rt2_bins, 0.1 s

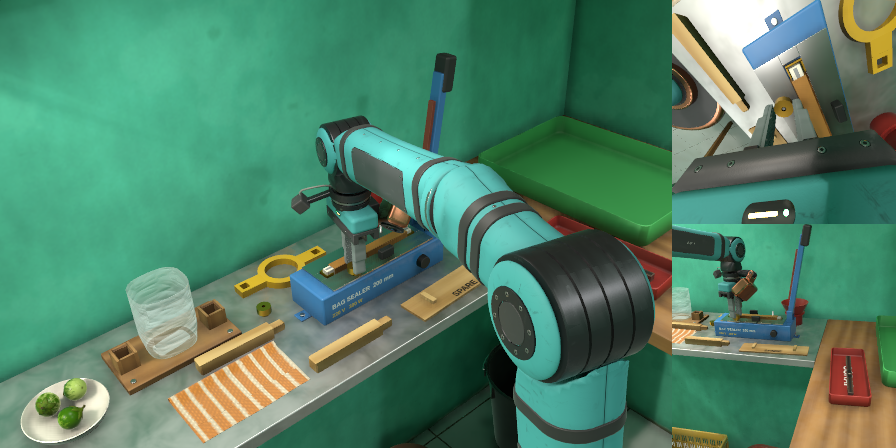R 551 -393 931, 0 0 -100, 80 -60 0, 25. Camera 29 486 1656, 45 -72 -53, -87 -49 -7

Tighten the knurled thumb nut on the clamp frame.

0 129 129 128 128 128 110 227
